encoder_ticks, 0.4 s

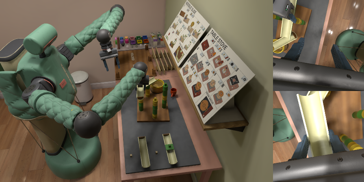R joints 110 40 -102 112 -68 72 156, 693 -50 240, -4 26 -96, 100 5 -3, 47. L joints 118 35 -84 128 -72 81 14, 519 -24 393, 20 -22 -96, -97 -15 -17, 66. Torso joints 506. Camera 769 -1113 1155, -7 75 -66, 100 6 -4
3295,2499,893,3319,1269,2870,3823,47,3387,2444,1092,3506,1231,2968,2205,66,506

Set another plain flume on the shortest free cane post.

3284,2499,886,3323,1255,2858,3831,37,3387,2444,1092,3506,1230,2968,2205,66,506
